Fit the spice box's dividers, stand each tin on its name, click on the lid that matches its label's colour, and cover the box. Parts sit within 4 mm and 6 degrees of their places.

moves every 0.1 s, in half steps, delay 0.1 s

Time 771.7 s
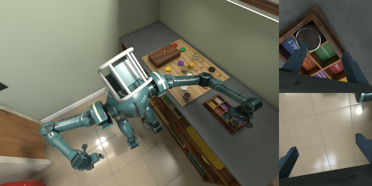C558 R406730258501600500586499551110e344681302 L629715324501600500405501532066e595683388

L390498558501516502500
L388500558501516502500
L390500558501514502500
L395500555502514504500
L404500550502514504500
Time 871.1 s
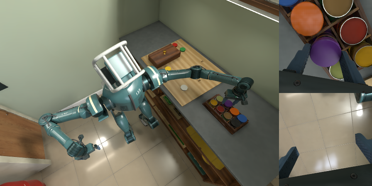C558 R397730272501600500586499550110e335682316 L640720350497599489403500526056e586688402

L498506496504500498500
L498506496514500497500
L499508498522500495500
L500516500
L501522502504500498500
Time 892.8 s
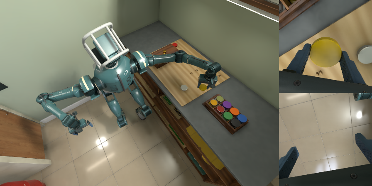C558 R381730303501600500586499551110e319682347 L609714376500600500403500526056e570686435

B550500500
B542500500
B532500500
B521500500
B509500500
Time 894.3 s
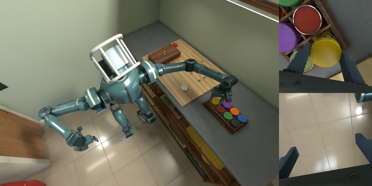C558 R392730285501600500586499551110e330682328 L619719356497599490403500526056e579687421

L500516500498500501500
L498510496
L498504494504500498500
L498504496514500497500
L499510498520500496500
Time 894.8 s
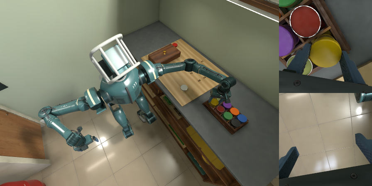C558 R392730285501600500586499551110e330682328 L619722356498600494403500526056e580688419

L500518500514500497500
L501522502
L502520504
hold
hold
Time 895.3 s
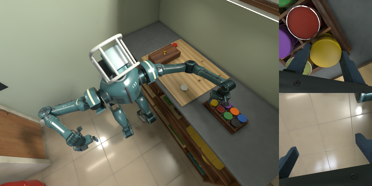C558 R391730285501600500586499551110e330681328 L619723356500600499403500526056e580688417

L501508502
L500502500503500501510
L500500500
hold
hold
L500496500
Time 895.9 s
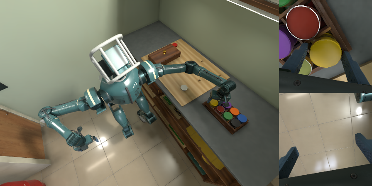C558 R392730285501600500586499551110e330682328 L619723356500600500403499526066e580688417

L499480503
L492464507500500500506
L477460518
L462466535
L440480559
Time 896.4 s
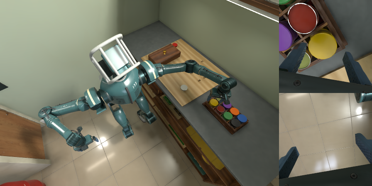C558 R392730285501600500586499551110e330682328 L614715360500600500403500526072e579686421

L415496578500500500500
L403502587
L402502589e431426617
L402502589
L403502587
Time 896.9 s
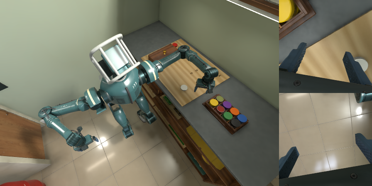C558 R392730285501600500586499551110e330682328 L593714381501600500403501526072e563669453

L413504578
L428508566e416470560
L454516540
L480524519
L496518506
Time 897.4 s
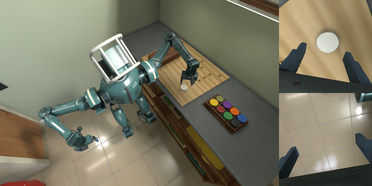C558 R392730285501600500586499551110e330682328 L574717397501600500403501526072e545661467

hold
hold
L500522500
L500544500
L500552500
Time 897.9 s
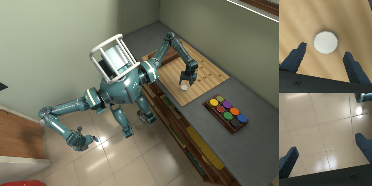C558 R392730285501600500586499551110e330682328 L574722398500600500403500526072e545661467

L500550500
L500540500
L500526500500500500470
L500512500
hold
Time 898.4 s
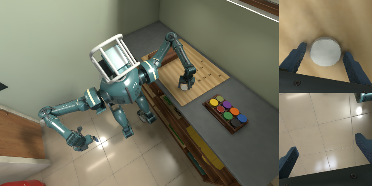C558 R392730285501600500586499551110e330682328 L574732398500600500403500526072e547661466

hold
hold
hold
hold
hold
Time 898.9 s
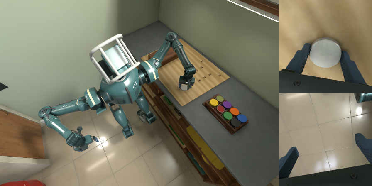C558 R392730285501600500586499551110e330682328 L574732398500600500403500526056e547661466

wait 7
L501500502
hold
hold
hold
L498478501
L500454500e490502508
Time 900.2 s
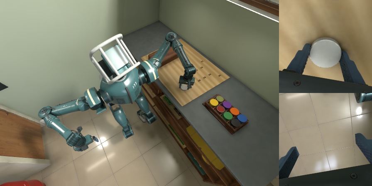C558 R392730285501600500586499551110e330682328 L574731398500600500403500526056e546660467

L504438498e494508507
L509436496
L521444487
L540458477
L570476461
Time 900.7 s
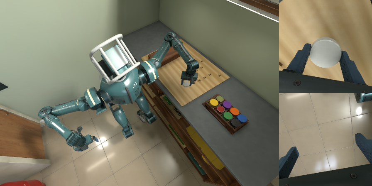C558 R391730285501600500586499551110e330682328 L578716396500600500403500526056e549662465

L599490445
L613498437
L616502436
L618502435
L618502435
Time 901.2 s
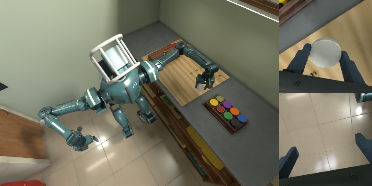C558 R392730285501600500586499551110e330682328 L609714379498600500403499526056e572677442

L613502437500500496500e554560377
L601500442e536534382
L577498456e523510407
L552500473
L529498486
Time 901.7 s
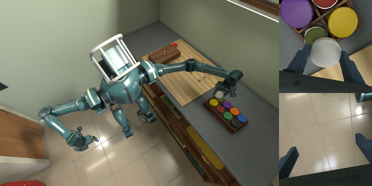C558 R392730285501600500586499551110e330682328 L630714366499600500403499526056e581685414

hold
hold
L501500502
L500504500498500501500
L498518496488500503500
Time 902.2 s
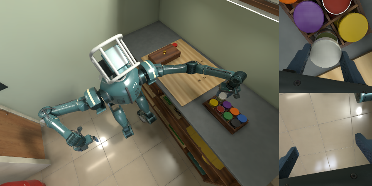C558 R392730285501600500586499551110e330682328 L633714365500600500403500526056e581685413

L498532494479500506500
L498530496483500505500
L499518498
L498508496502500499500
L500504496504500498500
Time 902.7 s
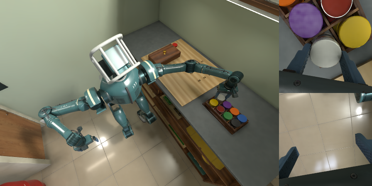C558 R392730285501600500586499551110e330682328 L632721364497599489403500526056e580687417

L500506496512500497500
L500510500519498494500
L500518500516500496500
L501522502
L501516502
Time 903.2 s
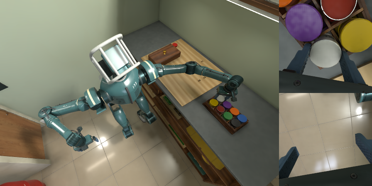C558 R391730285501600500586499551110e330681328 L632723363500600500403500526056e580688414

hold
hold
L500508500
L500502500500500500510
L501500502
L501500502500500500500
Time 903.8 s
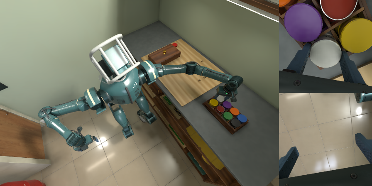C558 R392730285501600500586499551110e330682328 L632723363500600500403500526066e580688414

hold
L499496498
L498478501
L498460505500500500506
L494454517
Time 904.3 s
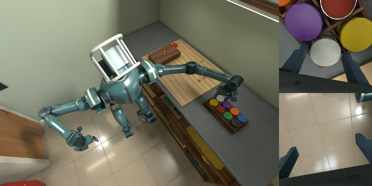C558 R392730285501600500586499551110e330682328 L632720364500600500403500526066e581687414

L488458535
L478472567
L466486596
L460496613
L456500621
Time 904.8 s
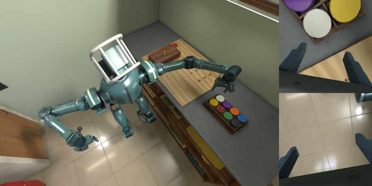C558 R392730285501600500586499551110e330682328 L626712381500600500403500526072e575680435

L454502626e422422622
L454502626
L455504624
L455504624501500502500
L456502626
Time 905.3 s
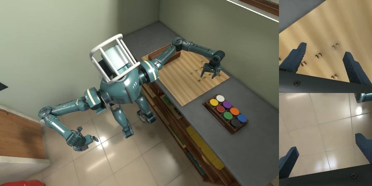C558 R392730285501600500586499551110e330682328 L615713415500600500403501526072e552662463

L458502625e416486553
L457502623
L457502623
L457502623
L459502622
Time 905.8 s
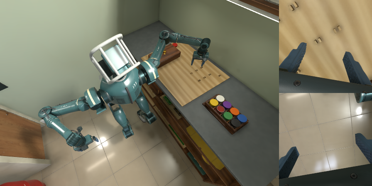C558 R392730285501600500586499551110e330682328 L603713450500600500403500526072e529660475

L458502625
L458502625
L457502623
L457502623
L458502625e471520508
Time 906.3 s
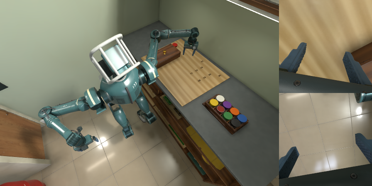C558 R392730285501600500586499551110e330682328 L591714484500600499403500526072e515662479

L458502625e486530508
L459502622e495526504
L459502622
L459502618
L464504609
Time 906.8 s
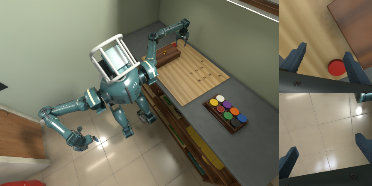C558 R392730285501600500586499551110e330682328 L578714521500600499403500526072e517667480

L475502583
L485500554504500500500
L493498526
hold
L503500501
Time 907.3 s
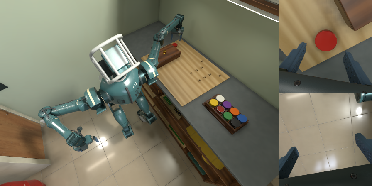C558 R392730285501600500586499551110e330682328 L574714534500600500403500526072e525668478

hold
L502504499
L502518499
L501536502
L499548503
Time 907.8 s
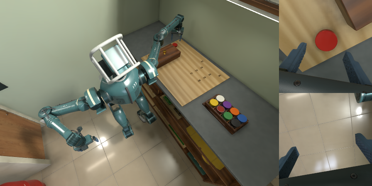C558 R392730285501600500586499551110e330682328 L574717534500600500403500526072e524671479

L498554501
L500550500
L500542500
L500530500
L500518500500500500470
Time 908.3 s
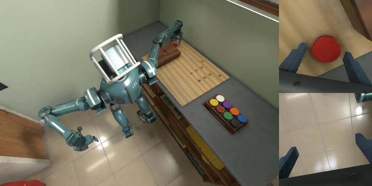C558 R392730285501600500586499551110e330682328 L574731535500600500403499526072e523677480

L500508500
hold
hold
hold
hold
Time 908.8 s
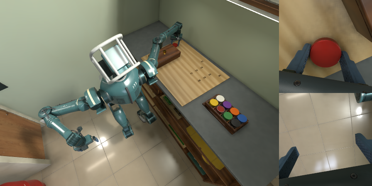C558 R392730285501600500586499551110e330682328 L574732535500600500403500526056e523678480

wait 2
L500478500
L500454500
L500438500
L503432497
L504438488e501462497
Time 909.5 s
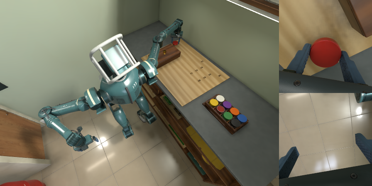C558 R392730285501600500586499551110e330682328 L574719535500600500403500526056e524671479

L507450474e485464500
L515464446
L525478417
L530490393497500499500e454504508
L534498381e474538511
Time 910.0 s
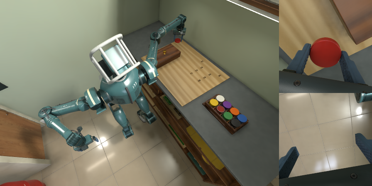C558 R392730285501600500586499551110e330681328 L578711520500600501403499526056e514666480

L536500375e488546507
L536500375e503526503
L536500375e513510499
L535502374e527506498
L535502374e537508496
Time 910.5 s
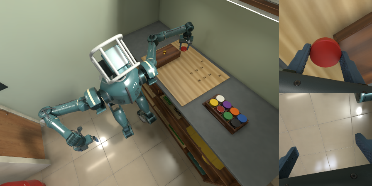C558 R392730285501600500586499551110e330682328 L588711486500600501403500526056e515672481

L538500375e545502493
L538500375e556500488
L536500375
L536500375
L537500377e569474472
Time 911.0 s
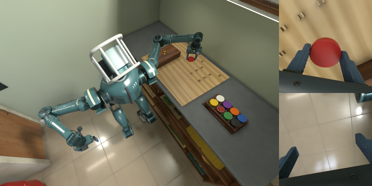C558 R392730285501600500586499551110e330682328 L597711452500600501403500526056e531672477

L535500378e574470464
L536500375e582488456
L536502375e586508450
L537500377e588518441
L537500377
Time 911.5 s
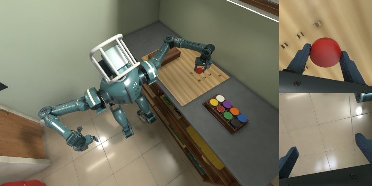C558 R392729285501600500586499551110e330681328 L607711417500600501403500526056e553670464

L535500378
L535500378
L537500377
L537500377498500501500
L537500377
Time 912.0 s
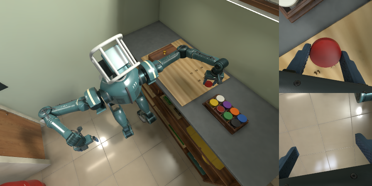C558 R392730285501600500586499551110e330682328 L617711383499600500403499526056e574679437

L536500375499500498500e545520376
L537500377
L534498387
L529502402
L521510435
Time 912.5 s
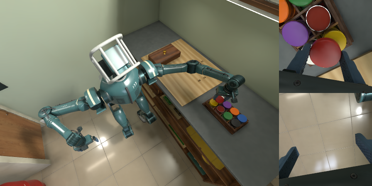C558 R392730285501600500586499551110e330681328 L626711348499600500403499525056e581682402

L511518469
L505514491
hold
hold
L501500502
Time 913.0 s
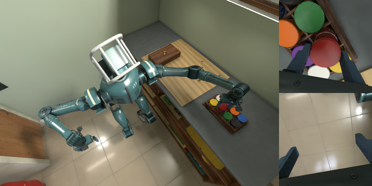C558 R392730285501600500586499551110e330681328 L627714344500600500403500525056e581682398

hold
hold
L499510498492500501500
L500520494484500504500
L500522496484500504500
L498520496488500503500
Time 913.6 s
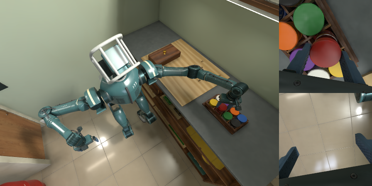C558 R392730285501600500586499551110e330681328 L627718343498600492403500526056e581684402

L500518500
L500518500
L498512496
L498504494504500498500
L498504496514500497500
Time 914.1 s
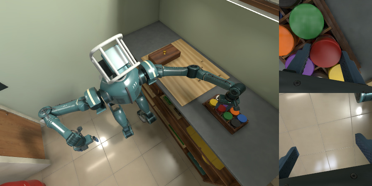C558 R392730285501600500586499551110e330681328 L627721342498599490403500525056e581686403

L500508500520500496500
L500516500514500497500
L501524502
L501518502
L501518502
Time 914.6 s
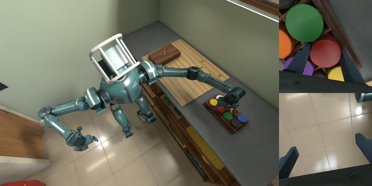C558 R391730285501600500586499551110e330681329 L627723342500600499403501525056e581686399

hold
hold
L501510502
L501502502501500502510
L501500502
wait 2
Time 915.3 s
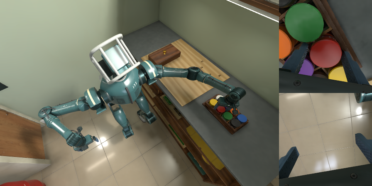C558 R392730285501600500586499551110e330681328 L627723343499600500403500525066e581686399

L500496500
L499482503
L494464507500502500482
L487456520502506499500e502482521
L479458539502510499500e500484548
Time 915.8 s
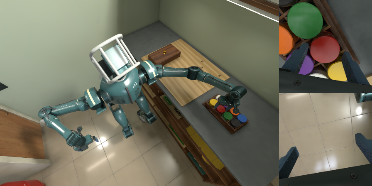C558 R392730285501600500586499551110e330682328 L626718344500600500404500527057e581684401

L462468567500518500500
L445478593500526500500
L437484605500530500500
L436484608501532502500
L436484608501532502500
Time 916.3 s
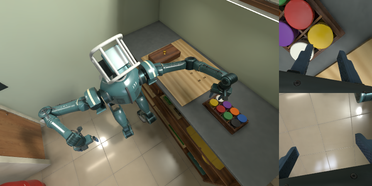C558 R392730285501600500586499551110e330682328 L614710366501600500412501547048e577680431

L437484610501530502500
L435484611501530502500
L436486608501530502500e420470601
L436486608501530502500e406466594
L436486608501532502500e392448585
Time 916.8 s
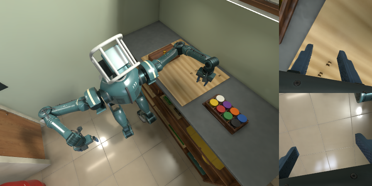C558 R392730285501600500586499551110e330681328 L596706396501600500428501570048e556670461

L440484602501530502500e389452571
L446484591501526502500e393460554
L461490568501520502500e417474536
L473494545501512502500
L489498522500506500500
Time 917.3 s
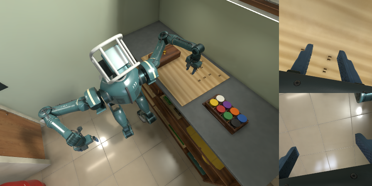C558 R391730285501600500586499551110e330681328 L582702421500600500448500585048e531662475

L497500508
hold
hold
B499500500
B494500500
B484500500
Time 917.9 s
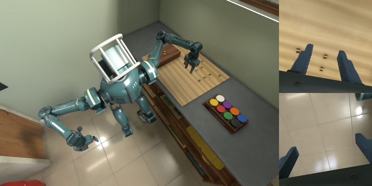C558 R391730285501600500586499551110e329681329 L582702422500600500448500586048e530662476

B472500500
B462500500
B453500499
B446500499
B440501500
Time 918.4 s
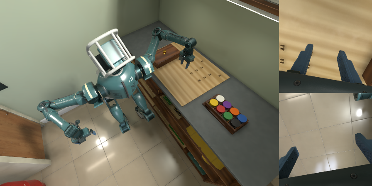C558 R380730305501600500586499551110e318681348 L570702441500600500448500586048e519662495

B437501500
B435500499
B436500499
B439500500
B443500500
